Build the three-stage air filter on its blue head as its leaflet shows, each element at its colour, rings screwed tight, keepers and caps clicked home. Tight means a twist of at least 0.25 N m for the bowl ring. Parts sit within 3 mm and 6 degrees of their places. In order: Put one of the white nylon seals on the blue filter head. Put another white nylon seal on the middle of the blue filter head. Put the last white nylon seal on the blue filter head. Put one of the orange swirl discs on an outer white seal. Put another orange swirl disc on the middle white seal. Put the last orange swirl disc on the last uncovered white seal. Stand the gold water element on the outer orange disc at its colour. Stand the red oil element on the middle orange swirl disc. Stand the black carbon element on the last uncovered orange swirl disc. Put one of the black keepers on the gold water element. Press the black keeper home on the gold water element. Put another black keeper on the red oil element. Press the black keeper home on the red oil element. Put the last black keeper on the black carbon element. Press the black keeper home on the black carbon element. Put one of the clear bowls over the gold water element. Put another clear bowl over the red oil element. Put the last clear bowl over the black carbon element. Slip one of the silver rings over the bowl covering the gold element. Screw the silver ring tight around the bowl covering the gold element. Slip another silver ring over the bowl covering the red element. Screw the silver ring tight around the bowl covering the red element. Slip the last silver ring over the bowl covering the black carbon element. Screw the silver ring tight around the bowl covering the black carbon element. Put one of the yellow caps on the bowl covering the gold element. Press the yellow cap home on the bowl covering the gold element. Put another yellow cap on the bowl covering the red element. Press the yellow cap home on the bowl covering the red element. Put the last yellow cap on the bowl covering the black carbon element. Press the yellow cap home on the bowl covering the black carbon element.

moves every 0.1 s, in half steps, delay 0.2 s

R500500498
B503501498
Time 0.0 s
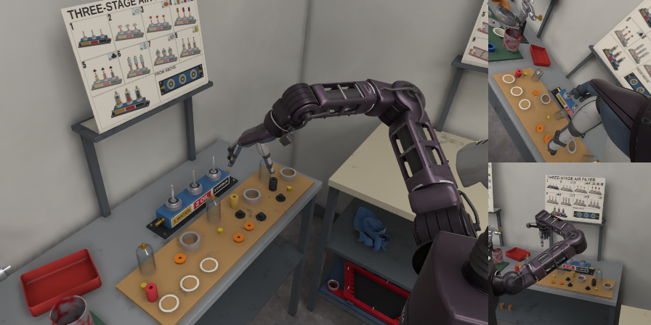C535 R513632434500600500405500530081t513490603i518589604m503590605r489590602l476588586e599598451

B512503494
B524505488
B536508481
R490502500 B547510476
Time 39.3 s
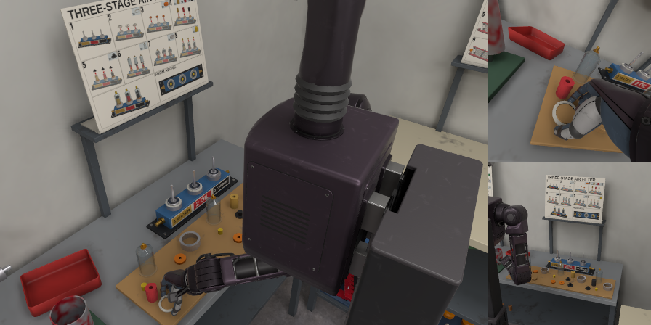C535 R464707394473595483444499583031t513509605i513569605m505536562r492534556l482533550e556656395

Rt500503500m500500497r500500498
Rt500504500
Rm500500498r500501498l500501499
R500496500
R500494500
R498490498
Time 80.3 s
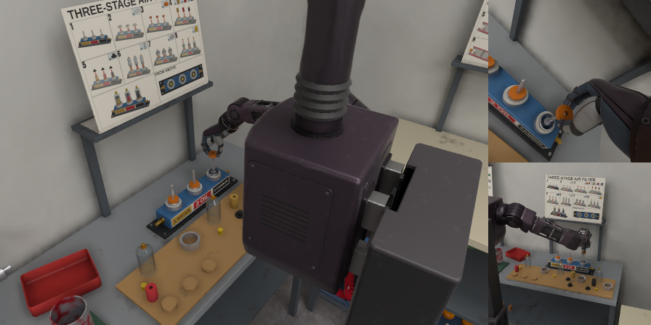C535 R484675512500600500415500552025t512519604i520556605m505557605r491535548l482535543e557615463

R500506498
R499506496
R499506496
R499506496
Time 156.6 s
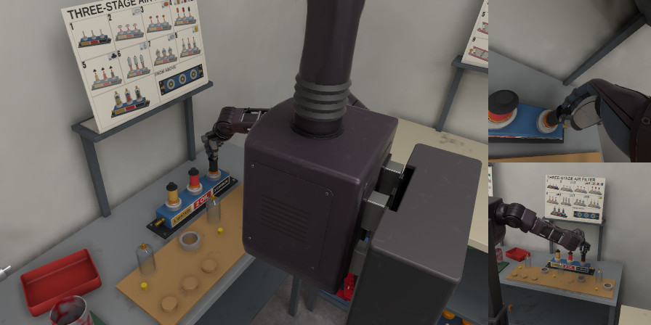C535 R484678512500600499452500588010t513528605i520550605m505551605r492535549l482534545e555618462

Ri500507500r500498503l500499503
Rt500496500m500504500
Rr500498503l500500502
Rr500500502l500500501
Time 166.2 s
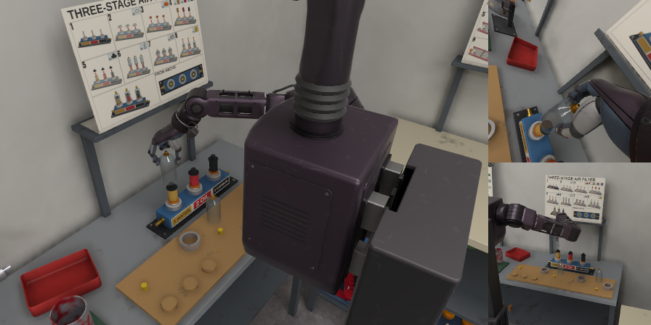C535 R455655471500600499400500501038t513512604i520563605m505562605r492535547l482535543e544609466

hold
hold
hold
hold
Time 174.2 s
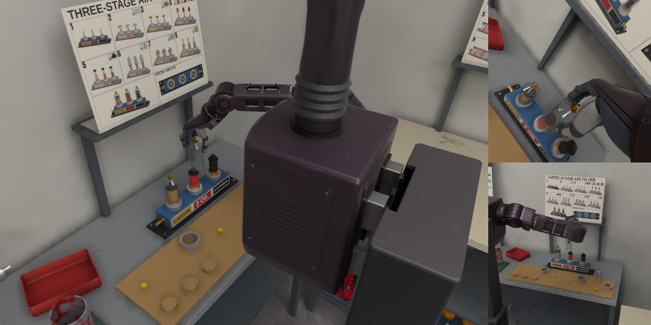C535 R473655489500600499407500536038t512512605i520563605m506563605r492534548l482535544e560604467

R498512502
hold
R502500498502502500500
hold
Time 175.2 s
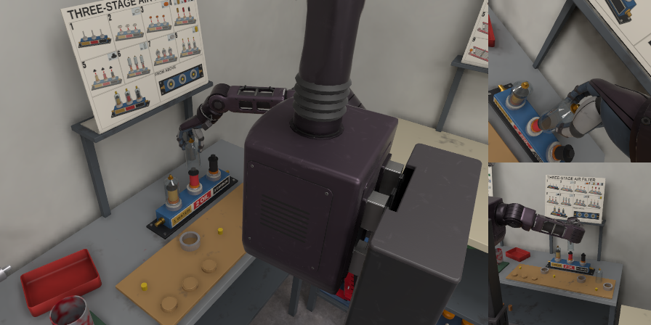C535 R470658494500600500407500537038t512512605i520563605m506563605r492535547l482536543e555607467

R497522494
R497536494
R500544498
R500550498
R502552498
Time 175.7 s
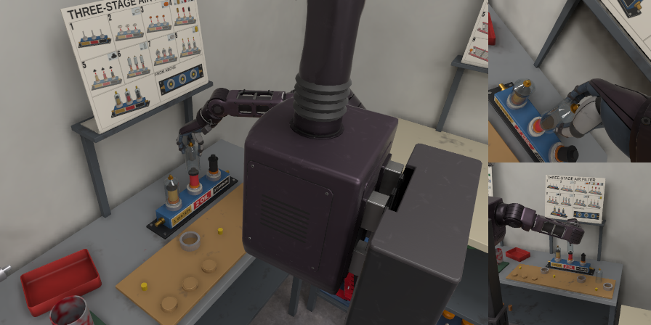C535 R469662493500600500407500537038t512512605i520563605m506563605r492535547l482536543e554609466

R502546498
R499538496
R499526496
R500516498
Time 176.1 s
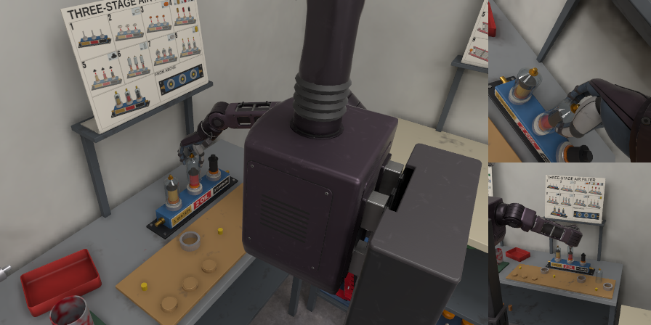C535 R469671493500600500407500537038t512512605i520563605m506563605r492535547l482536543e553613464

R500512498
R502510498t502511499i499494499m499495499r500501500
R502506498t501504500i500498500m500498500r500501500
R500502498t500499500i500501500m500501500r500499500
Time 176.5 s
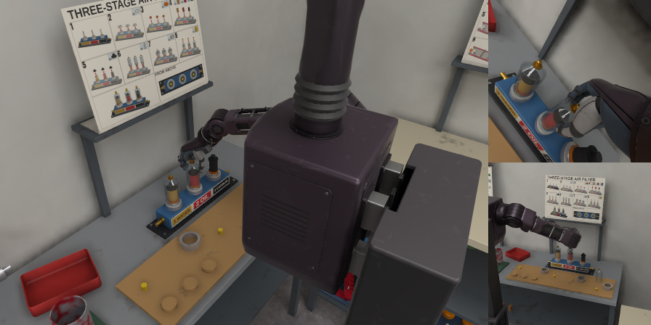C535 R469677493500600500407500537038t512512605i520563605m506563605r492535547l482536543e552616463

Rt499497500i500503500m501503500r500499500
Rt499495500i500505500m500505500
Rt500491500i500511500m500511500r500499503l500499503
Rt500495500i500509500m500509500l501498504
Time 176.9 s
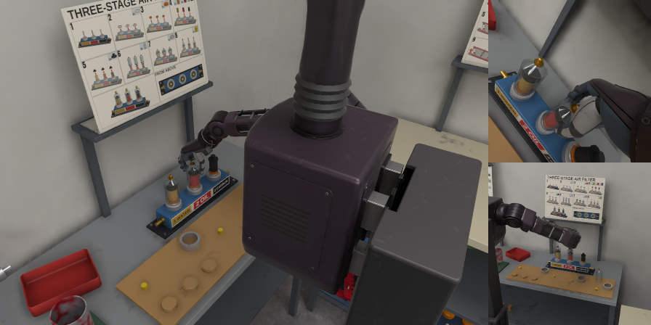C535 R469678494500600500407500537041t512510605i520564606m505564605r492535547l482536543e551616463

Ri500505500m500505500r500499506l501497504
Rt500501500l500499504
hold
Rr500500502l500500502
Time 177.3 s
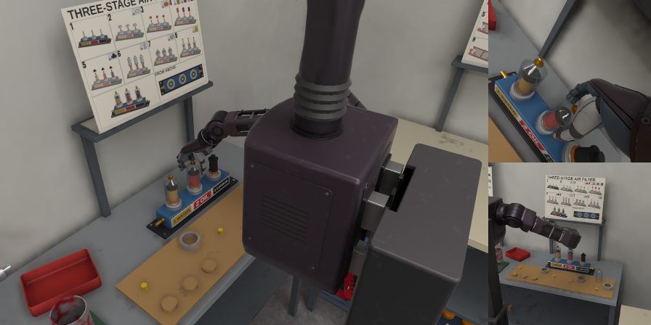C535 R469678493500600500407500537057t512504605i520574606m506574605r492534550l482533546e551616463

Rr500500502l501500502
hold
Rl500500501
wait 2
R501476496e508482509
R502450498
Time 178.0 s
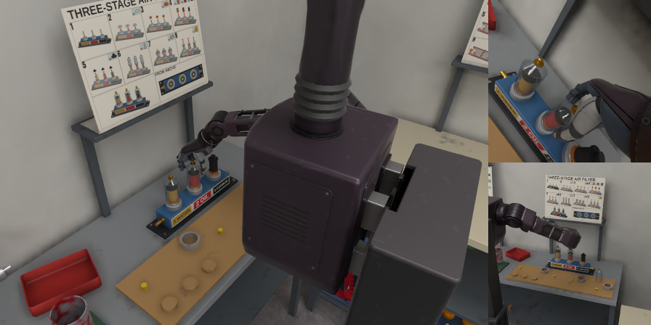C535 R469678493500600500407500537056t512505605i520574606m506573605r492534555l482533550e551616463

R504428499
R509422503500504500500
R531440513500514500500
R557466525500524500500
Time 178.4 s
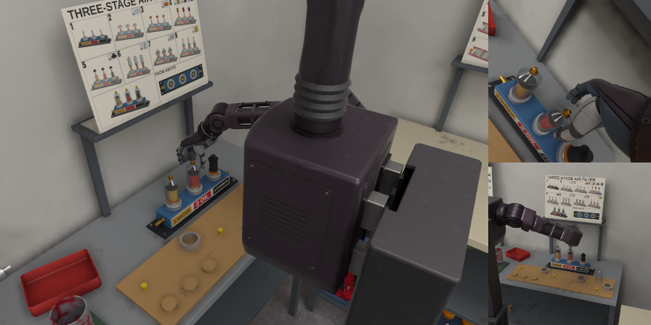C535 R470670494500600500407500537056t512505605i520574606m506573605r492534555l482533550e554611465

R581494537500532500500
R590512544500538500500
R597522547500540500500
R595526545500540500500
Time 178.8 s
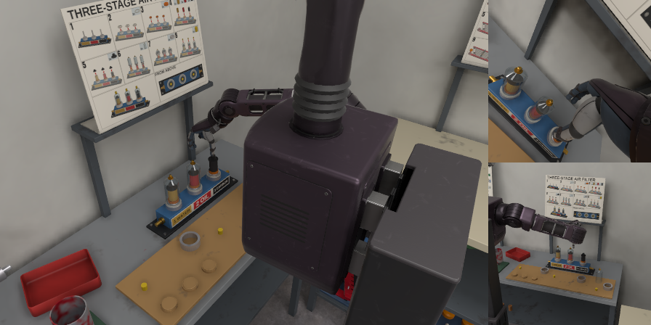C535 R477662497500600500412500548056t512505605i520574606m506573605r492534555l482533550e563605466

R595526545500540500500
R593526545500540500500
R595526547500540500500
R595526545500540498500
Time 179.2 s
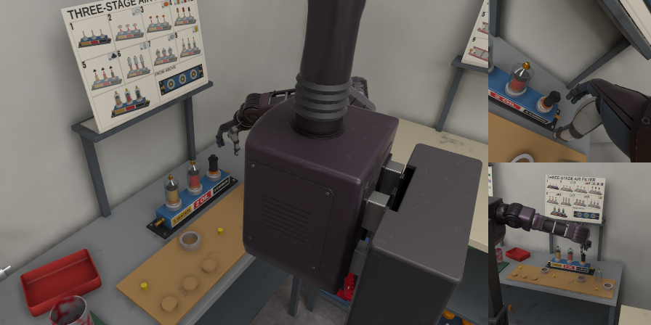C535 R500667508500600500432500573056t512505605i520574606m506573605r492534555l482533550e574600465

R593528545500540498500
R584530541502536498500
R562532530502526500500
R538530518500516500500
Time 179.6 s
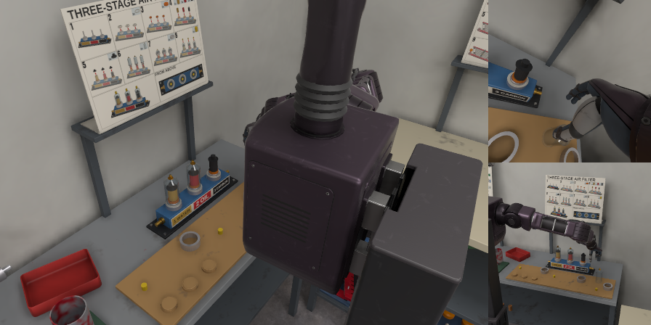C535 R519673518500600499455500589056t512505605i520574606m506573605r492534555l482533550e579596464

R517520507500508500500
R504508499
R500500498
hold
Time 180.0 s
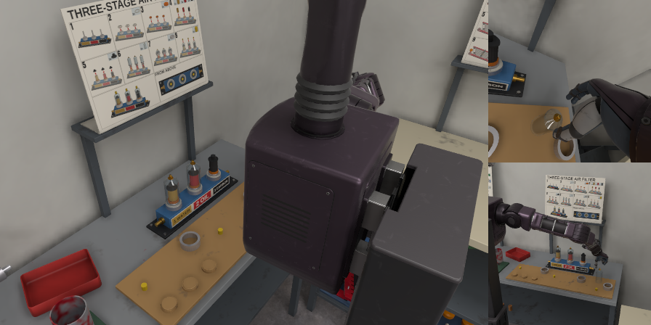C535 R529679523499600499468500595056t512505605i520574606m506573605r492534555l482533550e579598463

hold
R500512498
R499524496
R499534496
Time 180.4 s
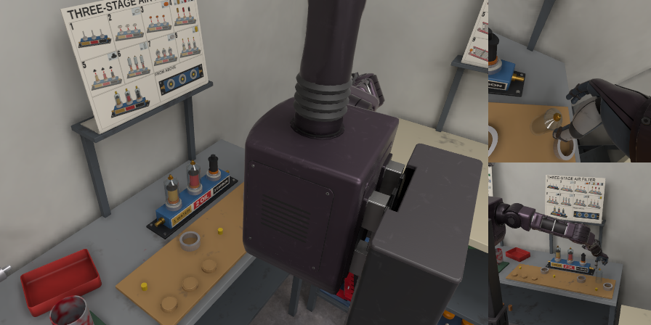C535 R529679523500600500468500595056t512505605i520574606m506573605r492534555l482533550e579598463

R500536498
R498536498
R498534498t500503500i500496500m500495500
R499532496
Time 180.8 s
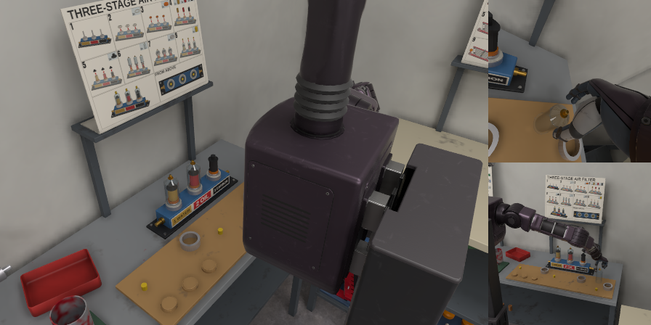C535 R529686523500600500468500595056t512505605i520574606m506573605r492534555l482533550e578603462

R499528496m500495500
R499518496t500503500i500496500m500495500
Rt500503500i500496500m500495500
R500498498t500503500i500496500m500495500
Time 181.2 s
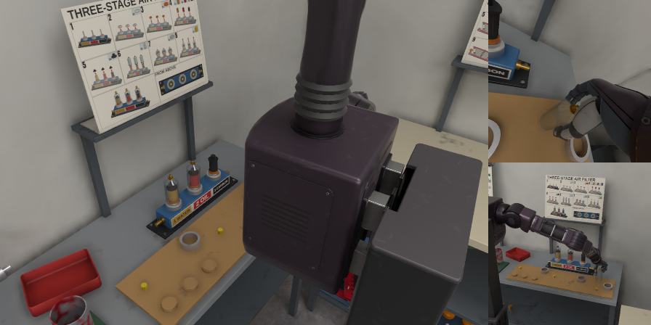C535 R529693523500600500468500595049t512507605i520570606m506568605r492534555l482533550e575609461

Rt500503500i500495500m500495500
Rt500504500i500495500m500495500
Ri500494500m500499500
Rt500499500i500494500
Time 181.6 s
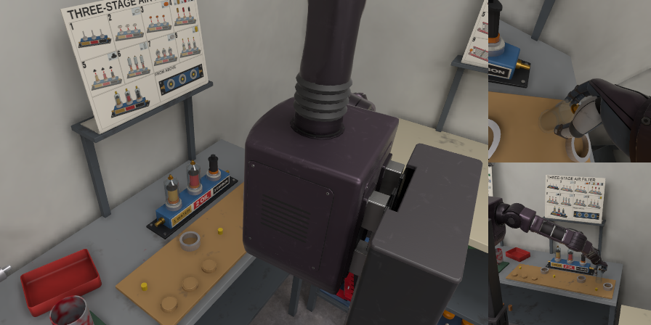C535 R529693523500600500468500595041t512510605i520564606m506563606r492534555l482533550e575609461

Rt501505499i499497499m500497499
Rt501510499i499496499m500494499r499500498l500500498
R497490496t501509499i499499499m500496499l501500498
R495474497i500497499r500500497
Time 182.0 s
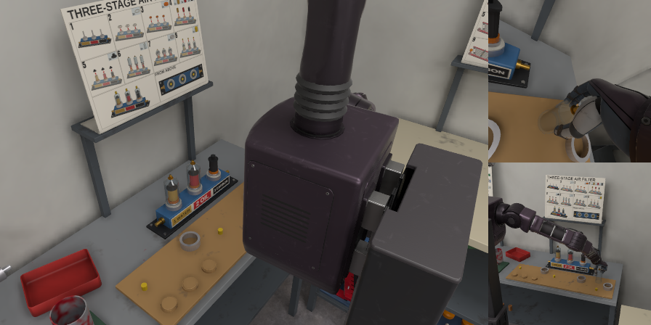C535 R529693523500600500468500595039t512510605i520562606m506562605r492534555l482533550e575609461

R485456494t500510499i500496499m500496499l501500498
R466444490500496500500i500495499r500500498
R447436487500494500500m500495498r500500498l500500498e498468512
R434432483500492498500t501510499r500500498l500500498e490472514
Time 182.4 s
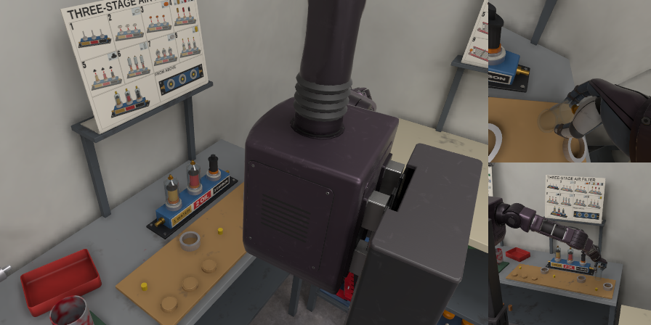C535 R528689523500600500468500595039t513511605i520562605m506562605r492534552l483533548e576606462

R428428482500492500500t501511498m499494498r500500498
R424428480500492500500t501513498i499494499r500500498l500500498
R422426481500492500500t501514498m500493498r500501498
R421430479500490500500l500501498
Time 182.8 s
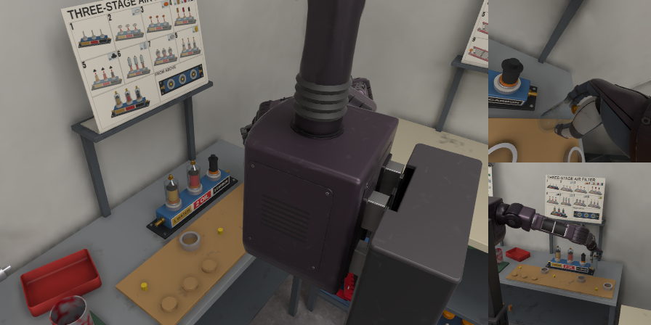C535 R514673519500600500463500593038t513511604i520562605m505561605r492533550l482533545e575601464

R419434479500490500500
R417438479500490500500i499493499r499501499
R424454480500492500500
R432472483500492500500
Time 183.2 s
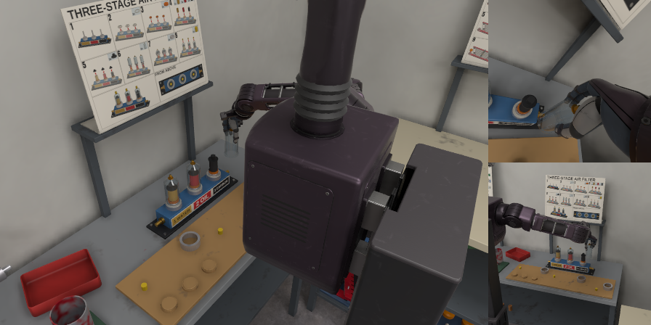C535 R497659516500600500457500590038t513511604i520562605m506561605r492534548l482534543e569601466

R449496486500494500500
R470516491
R489522494r500501499l500501499
R497514496
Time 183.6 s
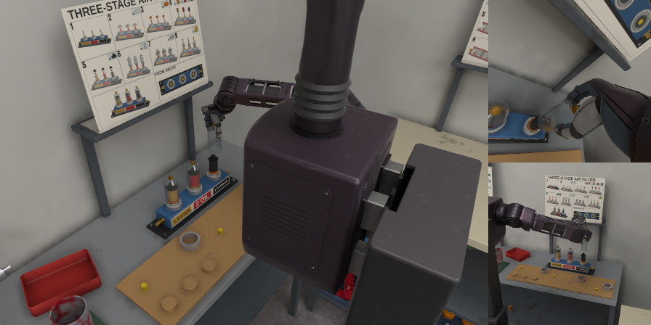C535 R485655513500600500453500588038t513511604i520562605m506561605r491535547l482534543e560605467

hold
hold
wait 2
R500508500
R500522500
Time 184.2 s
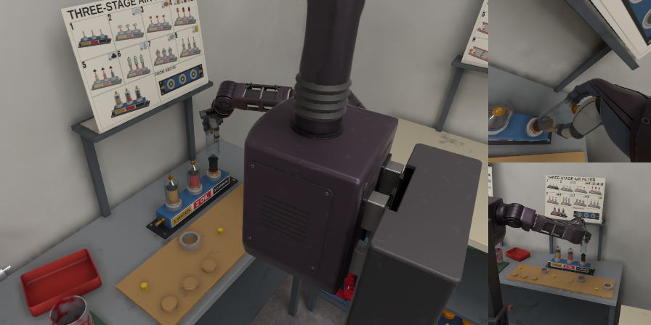C535 R484658513500600500453500588038t513511604i520562605m506561605r491536547l482535542e558607467

R500536500
R500546498
R499550496
R500550498
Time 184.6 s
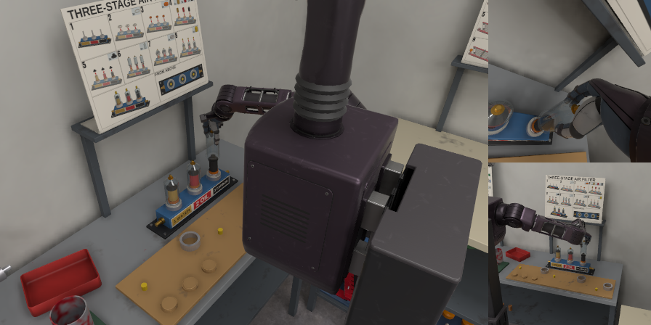C535 R484662513500600500453500588038t513511604i520562605m506561605r491536547l482535542e557609466

R502546498
R502538498
R499526496
R499516496
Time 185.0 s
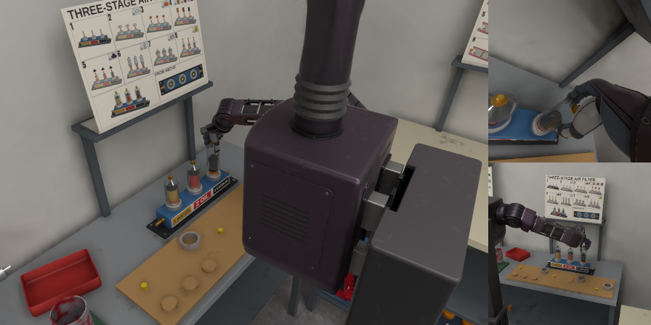C535 R484672514500600500453500588038t513511604i520562605m506561605r491536547l482535542e555613464

R502512498
R502512498t500510499i499495499m500495499
Rt500503500i500498500m500498500
Rt500499500i500501500m500501500
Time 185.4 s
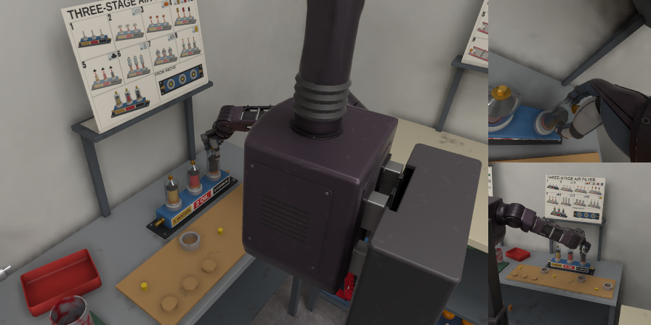C535 R484677513500600500453500588038t513511604i520562605m506561605r491536547l482535542e554615463

R500498498t500497500i500503500m500503500
Rt500495500i500505500m500505500
Rt500492500i500512500m500512500r500500503l500499503
Rt500496500i500509500m500510500r500499503
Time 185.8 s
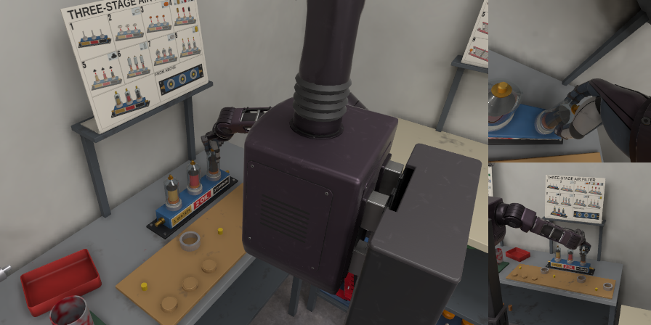C535 R484678513500600500453500588041t512509604i520563605m506563605r491536547l482535542e554616463

Rt500499500m500506500r500498506l501498505
Rr500499503l500499502
hold
Rr500500502l500500501
